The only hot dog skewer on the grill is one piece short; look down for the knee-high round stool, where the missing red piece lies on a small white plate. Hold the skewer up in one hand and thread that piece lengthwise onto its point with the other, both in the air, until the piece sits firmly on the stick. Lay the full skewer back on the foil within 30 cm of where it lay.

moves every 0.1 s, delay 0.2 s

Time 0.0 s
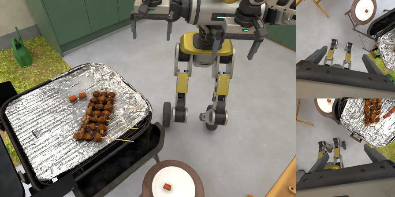C550 R502608414500600501400500508110e463564474 L570612392500600500400500508110e640575392

hold
L506500497e506497502
L514500493e515493505
L520500491e521495505
L524500489e522500504
L524500488
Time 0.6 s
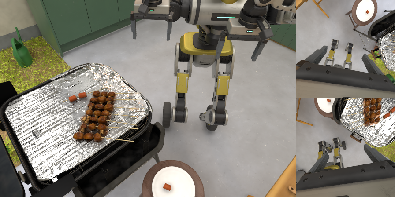C550 R502608414500600501400500508110e463564474 L575612389500600500400500508110e645573393

L522500490
L514500493
L506500497
hold
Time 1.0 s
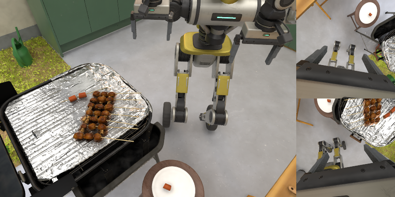C550 R502608414500600501400500508110e463564474 L584612385500600500400500509110e653575394

L500500500
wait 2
R500500499499501499500
R501500497498504497500
R501499494497506495500
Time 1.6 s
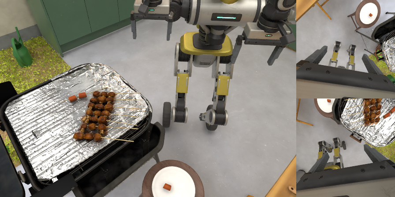C550 R502608414500600500400500509110e462565474 L584612385500600500400500508110e654575394

R502498491496508493500
R502498489495510491500
R502498487495513489500
R502497485495515487500
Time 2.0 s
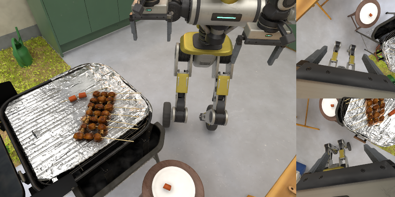C550 R502607410510599493403512521110e460568475 L584612385500600500400500508110e654575394

R503495483494517485500
R503493480494519483500
R502492478495520480500
R500490476495522477500
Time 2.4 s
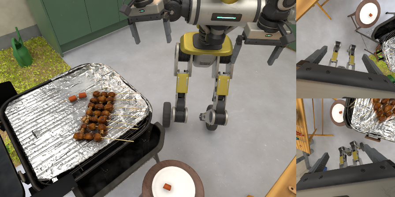C550 R503605403529594480417535543110e457575476 L584612385500600500400500508110e654575394

R499488473496523475500
R498486471498523472500
R497484470500524469500
R494483469501524466500
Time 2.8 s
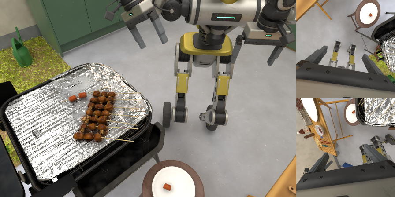C550 R503600391552576460455563563110e452587475 L584612385500600500400500508110e654575394

R492482467503523463500
R490481465505521460500
R489481465507520458500e499539484
R487482464509518455500e502542480
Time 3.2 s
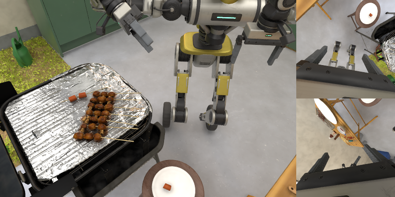C550 R499592376568543441519568571110e450603471 L584612385500600500400500508110e654575394

R487483462511515453500e505540477
R487485460513512451500e508537474
R487487459513508450500e512537471
R489491459514505449500e515534469
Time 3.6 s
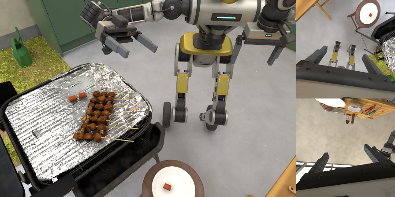C550 R493584360569503428570521568110e452621461 L584612385500600500400500508110e654575394

R492494458516502448500e519532467
R497496456516499447500e523530465
R503498455515496447500e526526463
R510500455515493448500e530522462
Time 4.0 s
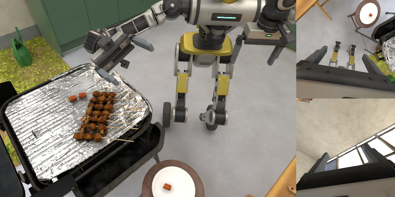C550 R490581340554469422560449562110e460635445 L584612385500600500400500508110e654574394

R517502454515491448500e534517461
R522504452513492449500
R520509451511498454500
R515519452511506464500
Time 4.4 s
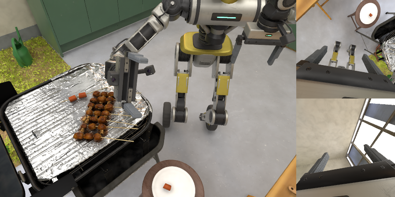C550 R497581319531451419494414550110e475643427 L584612385500600500400500508110e654574394

R512532456514512474500e535504474
R514544461519515482500e533502479
R520553466524515487500e533500481
R525558472527513490500e533498483
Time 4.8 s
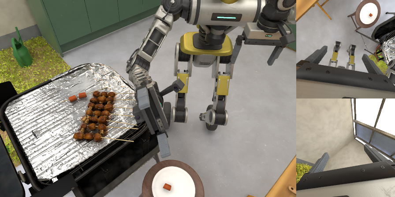C550 R503594299498462408461415536110e492645414 L584612385500600500400500508110e654575394

R525559481528511491500e532497485
R518555490529511489500e530496487
R505550499528512484500e527496489
R490546507525515477500e524496492
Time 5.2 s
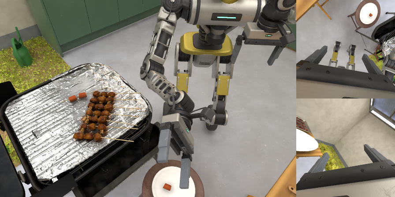C550 R513619290477504403451413508110e506644407 L584613385500600500400500508110e654575394

R479544515523518471500e520496494
R477544522522520467500e517496495
R482542526521521467500e517495495
R490535525519519471500e517492494
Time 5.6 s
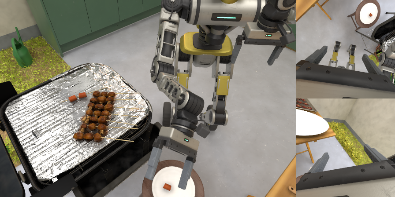C550 R506639296466550420419442498110e515643405 L584612385500600500400500508110e654575394

R497523520515517475500e516488492
R499511513511515480500e515484491
R500501506507514485500e515480490
R503494501504512488500e515478491
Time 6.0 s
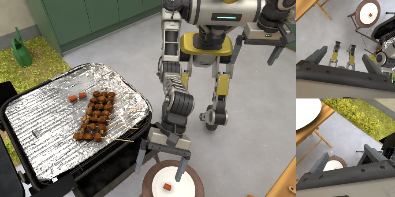C550 R504650305474578443403477513110e522638402 L584613385500600500400500508110e654575394

R506491499503510491500e514478492
R508491498502509493500e513479493
R511493498502507493500e512480494
R513493499502505494500e510483496
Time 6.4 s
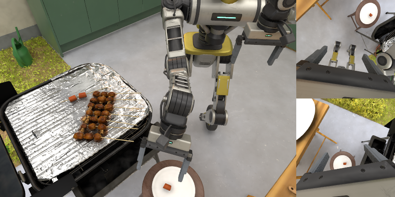C550 R506647305478584451404492528110e528628398 L584613385500600500400500508110e654575394

R514494500502504495500e511484496
R514495500502503496500e510486498
R514496500502502496500e508487498
R513497501502502497500e507489498
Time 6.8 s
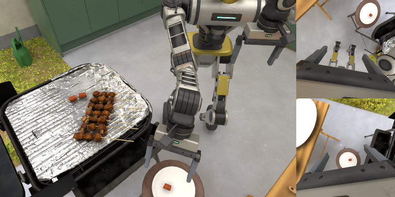C550 R512644305482587455406499534110e533621396 L584612385500600500400500508110e654575394

R511497501502501498500e505491499
R509497500501501498500e504492499
R506498500
R503499500
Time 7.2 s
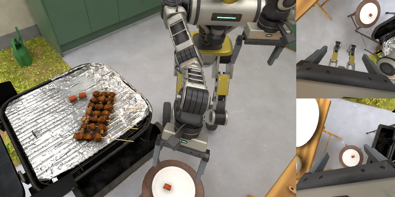C550 R518643305485589457407502536110e535617396 L584612385500600500400500508110e654575394

hold
hold
R500501500501500500500
R500509502502500500500
R500528507505500500500
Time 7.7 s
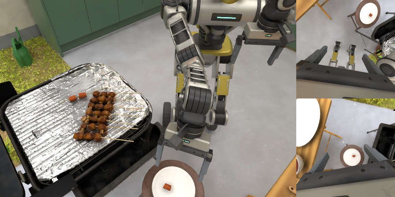C550 R518643305485589457407502536110e536616396 L584612385500600500400500508110e654575394

R501555516510500499500
R502576525513500499500
R502584532515500499500
R503578535515500499500
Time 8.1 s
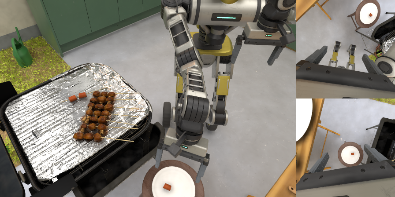C550 R519660310486594468407499536110e536627398 L584612385500600500400500508110e654575394

R502561531512500499500
R502536521507500499500
R501514509503500500500
hold
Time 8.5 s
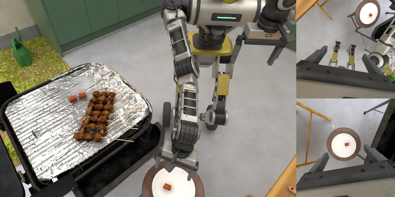C550 R520691323488598487407493536110e536638403 L584612385500600500400500508110e654575394

hold
hold
hold
R500503500 L500503500
R500508500e500508500 L500508500e500508500
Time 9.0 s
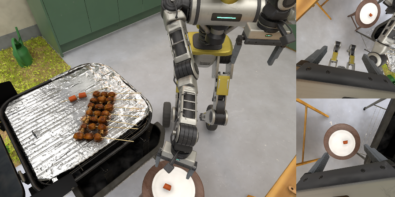C550 R520693325488599488407493535110e536639403 L584612385500600500400500508110e654575394

R500514500e500515500 L500514500e500515500
R500519500e500519500 L500518500e500519500
R499522500e499520500 L500522500e500520500
R499525500e499521500 L500525500e501522499
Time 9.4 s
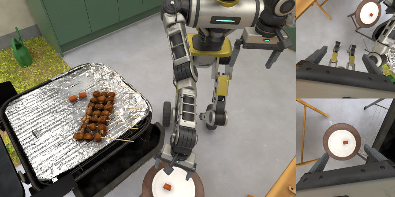C550 R520698325488599488407493535110e536644403 L584618385500600500400500508110e654580394

R500523500e500520500 L500523500e500522499
R500519500e500519500 L500520500e500520500
R501517500e500519500 L500518500e500518501
R500519500e500519500 L500518500e500519500
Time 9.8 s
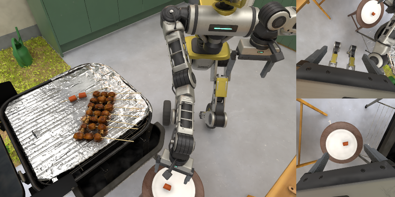C550 R520709325488599488407493535110e536653403 L584629385500600500400500508110e654590394

R500519500e500519500 L500518500e500519500
R500519499e500519500 L500519500e500519500
R500520500e500520500 L500520500e500520500
R500519500e500520500 L500519499e500519500
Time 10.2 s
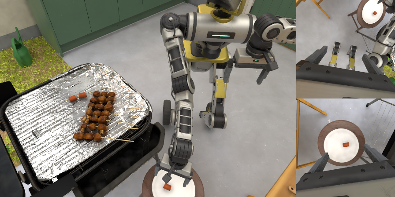C550 R520717325488599488407493535110e536662403 L584637385500600500400500508110e654598394

R500519500e500520500 L500519500e500519500
R499519500e500520500 L500519500e500519500
R500520500e500519500 L500520500e500520500
R500519500e500519500 L500519500e500519500
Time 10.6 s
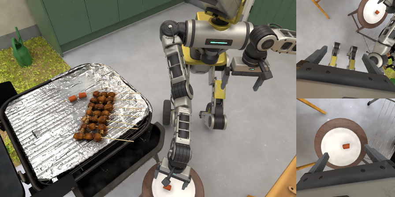C550 R520726325488599488407493535110e536671403 L584646385500600500400500508110e654607394

R500519500e500519500 L500520500e500519500
R500519500e500519500 L500519500e500519500
R500519500e500519500 L500518500e500519500
R500516500e501519500 L500516500e499518501
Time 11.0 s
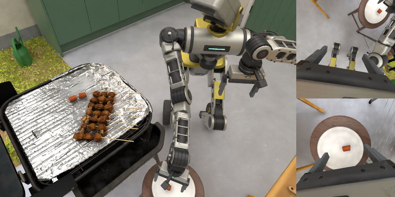C550 R520735325488599488407493535110e536679403 L584655385500600500400500508110e654616394

R500511500e502517500 L500511500e499514501
Re501509500 L500505500e499508501
hold
hold
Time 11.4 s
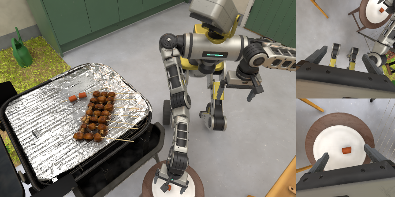C550 R520740325488599488407493535110e536686403 L584660385500600500400500508110e654622394

hold
L500501500
R500501500500500500460
R499506501500501500460
R499512502500501500460
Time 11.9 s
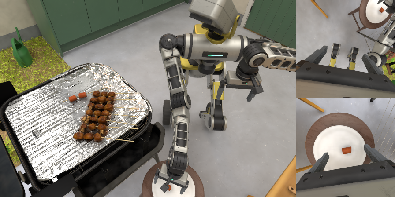C550 R520740325488599488407493535110e536686403 L584660385500600500400500508110e654622394

R498515503500502500474
R498514502
R499512502500502499500
R499511502500502499490
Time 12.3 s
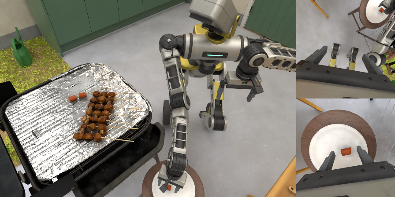C550 R519745326487599488408493538054e535688404 L584660385500600500400500508110e654622394

R499509502
R499508501
hold
R500502500
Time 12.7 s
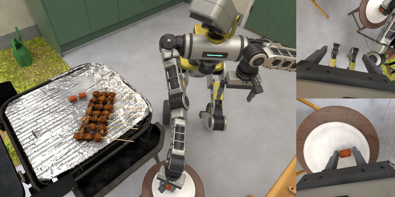C550 R519750326488599488408494539044e535689404 L584660385500600500400500508110e654622394

hold
R500500501
hold
hold
R500500500500501500497
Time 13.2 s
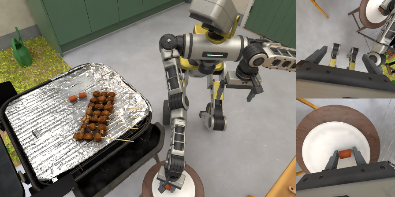C550 R519750327488599488408494539044e535689404 L584660385500600500400500508110e654622394

hold
R500500499500500500497
R500500499500500500497
R500500500500500500497
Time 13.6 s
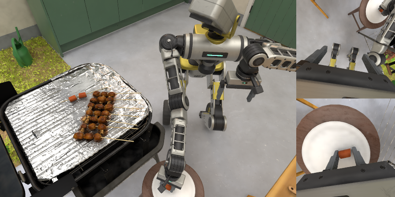C550 R519750327488599489409494540039e535689404 L584660385500600500400500508110e654622394

R500500500500500500497
R501500500500500500497
R500500500500500500497
hold
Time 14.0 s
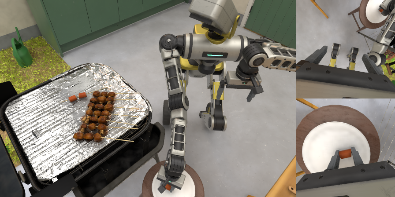C550 R519750326488599489409494540035e534689404 L584660385500600500400500508110e654622394

R500500500500500500497
hold
R500500500500500500497
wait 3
R500497500 L500497500
R500492500e501492500 L500492500e500492500
R500488500e501485500 L500487500e500486500
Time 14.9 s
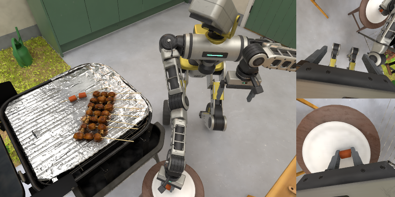C550 R519750326488599489409494540033e535689404 L584660385500600500400500508110e654622394

R500483500e500482500 L500484500e500482500
R501480500e500482501 L500480500e500480500
R500476500e501481500 L500476500e499479501
R500477500e502481500 L500477500e499480500
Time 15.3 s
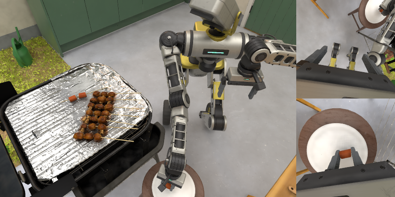C550 R519743326488599488409494540033e535681404 L584653385500600500400500508110e654614394

R500480500e501481500 L500480500e500481500
R500481500e500481500 L500481500e500481500
R500482500e500481500 L500482500e500481500
R500481500e500481500 L500481500e500481500
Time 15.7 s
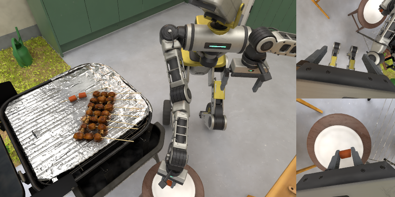C550 R519733326488599488409494540033e535673404 L584643385500600500400500508110e653605394

R500481500e500481500 L500481500e500481500
R500482500e500481500 L500482500e500481500
R500481500e500481500 L500481500e500481500
R500480500e500481500 L500481500e500481500
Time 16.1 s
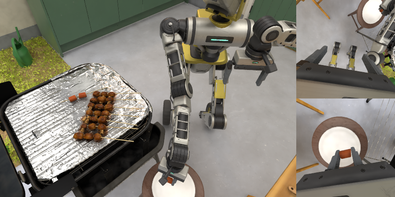C550 R519725326488599488409494540033e535664404 L584635385500600500400500508110e653597394

R500481500e500481500 L500481500e500481500
R500483500e500482500 L500482500e500482500
R500483500e500483500 L500482500e500482500
R500482500e500483500 L500482500e500482500
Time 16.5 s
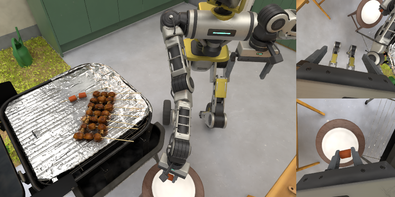C550 R519716326488599489409494540033e535656404 L584626384500600500400500508110e653588394

R500482500e500482500 L500483500e500482499
R500483500e499481500 L500483500e500482499
R500482500e499481500 L500482500e500481499
R500480500e500481500 L500480500e500480500
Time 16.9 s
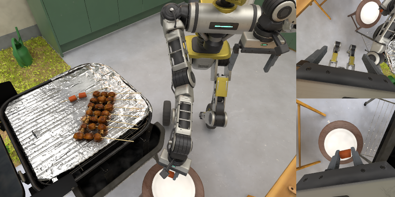C550 R519708326488599488409494540033e535648404 L584618384500600500400500509110e653580394

R500480500e501481500 L500480500e500481500
R500482500e500481500 L500482500e500482500
R500481500e500481500 L500482500e500481500
R500481500e500481500 L500481500e500481500
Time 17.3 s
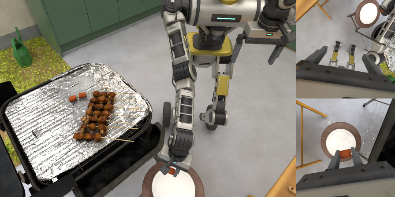C550 R519700326488599488409494540033e535639404 L584609384500600500400500508110e653572394

R501481500e500481500 L500481501e500481500
R500483500e499481500 L500483500e500482499
R499487500e498481500 L500487500e501483499
R500493500e499487500 L500492500e501489499
